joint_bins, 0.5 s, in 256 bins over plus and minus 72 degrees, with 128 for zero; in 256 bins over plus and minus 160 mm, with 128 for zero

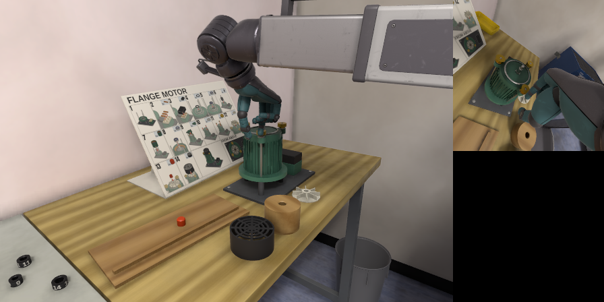R joints -4 94 134 -34 -104 104, 646 -66 1008, 1 2 -100, -27 -96 -3, 9, tips 15 25 121, 16 62 122, 7 36 87, -9 32 78, -18 32 70. Torso joints 667. Base. Camera 296 500 1194, 58 -74 -33, -80 -60 -4

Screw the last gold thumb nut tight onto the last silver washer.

128 128 138 128 128 128 39 128 128 128 127 135 129 128 128 128 128 128 128 128 128 128 128 128 128 128
